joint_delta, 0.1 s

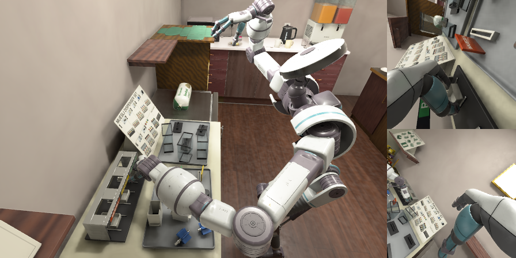R joints 131 74 -34 128 -84 92 -155, 462 -306 567, 48 -1 -88, 78 46 42, 119, tips 21 -14 152, 30 130 154, 6 130 155. L joints 100 52 -77 91 92 -35 -73, 890 209 41, 69 0 -73, -1 100 -1, 33, tips 21 -21 153, 22 -94 154, 9 -54 86. Torso joints 425. Base. Camera 536 927 867, 6 -80 -59, -100 -8 1

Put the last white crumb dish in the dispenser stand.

R500500500500500500500500i500500500m500500500 L500498500498500500500501t500501500i500499500m500500500 B500500500
